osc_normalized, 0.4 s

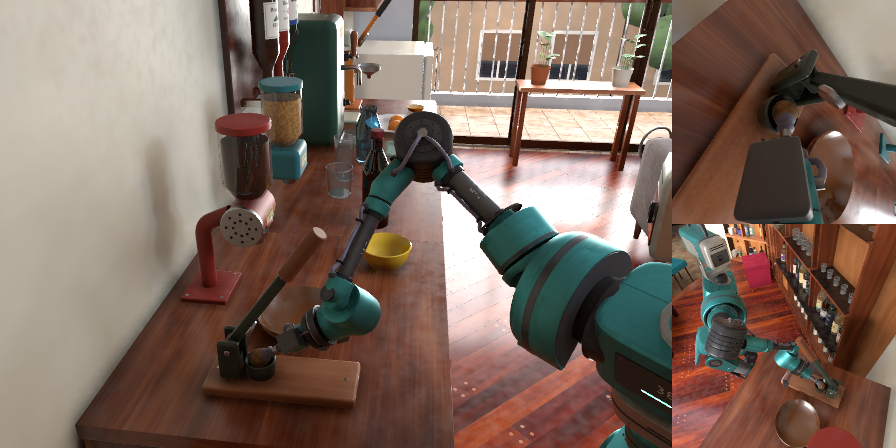R 343 -527 958, 60 -57 -57, -3 -72 69, 40. Camera 715 172 1603, -54 -71 -45, -80 60 -1

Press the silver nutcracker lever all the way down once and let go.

[-0.089, 0.172, 0.209, 0.070, 0.028, -0.149, -1.00]
